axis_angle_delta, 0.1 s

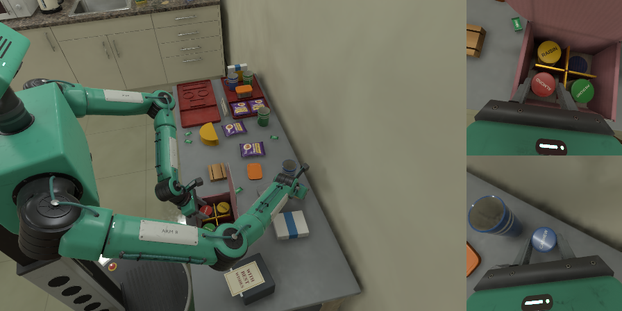R 828 -153 44, 55 25 -80, 43 -90 0, 51. L 435 -68 55, 50 -11 -86, -24 -97 -2, 55. Base. Camera 308 -707 1045, 27 63 -73, 90 -44 -5

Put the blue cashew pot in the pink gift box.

right position: 0.0 0.0 0.0; gripper: 4.7
left position: 0.1 0.0 4.1; rotation: 0.05 -0.95 0.30 0.1
base: 0.0 0.0 0.0
